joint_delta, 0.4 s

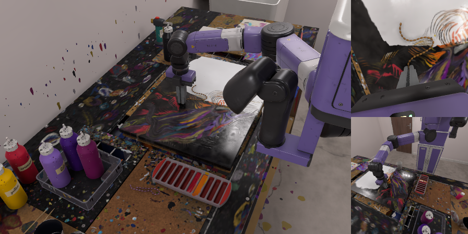R joints 61 85 -97 74 -93 82 -78, 863 -270 49, 0 0 -100, -100 -3 0, 5. Torso joints 441. Camera 376 634 880, 37 -64 -67, -89 -46 -5

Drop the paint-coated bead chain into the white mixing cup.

R562539519564526528497502
